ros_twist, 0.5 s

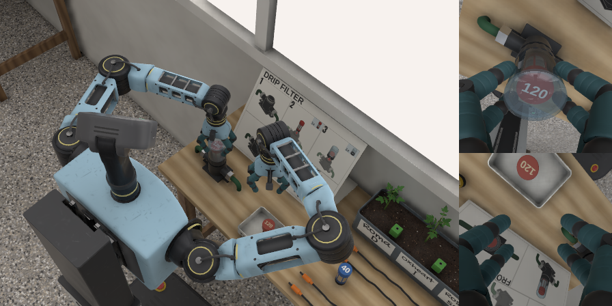R 403 -155 210, 0 0 -100, -60 80 0, 50, tips 18 -33 131, 19 33 131, -19 33 131, -19 -33 131. L 444 79 134, 0 0 -100, 42 -91 0, 38, tips 19 27 130, 19 -28 131, -19 -27 130, -19 27 131. Base. Camera -250 -578 1444, 44 38 -82, 66 -75 0

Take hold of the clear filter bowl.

right_twist: {linear: {x: 0.000, y: 0.000, z: 0.000}, angular: {x: 0.00, y: 0.00, z: 0.00}}
right_gripper: {position: 0.050}
right_thumb: {thumb_x: 0.000, thumb_y: 0.000, thumb_z: 0.000}
right_index: {index_x: 0.000, index_y: 0.000, index_z: 0.000}
right_middle: {middle_x: 0.000, middle_y: 0.000, middle_z: 0.000}
right_ring: {ring_x: 0.000, ring_y: 0.000, ring_z: 0.000}
left_twist: {linear: {x: 0.001, y: 0.002, z: -0.001}, angular: {x: 0.00, y: 0.00, z: -2.25}}
left_gripper: {position: 0.023}
left_thumb: {thumb_x: 0.000, thumb_y: 0.000, thumb_z: 0.000}
left_index: {index_x: 0.000, index_y: 0.000, index_z: 0.000}
left_middle: {middle_x: 0.000, middle_y: 0.000, middle_z: 0.000}
left_ring: {ring_x: 0.000, ring_y: 0.000, ring_z: 0.000}
cmd_vel: {linear: {x: 0.000, y: 0.000}, angular: {z: 0.000}}
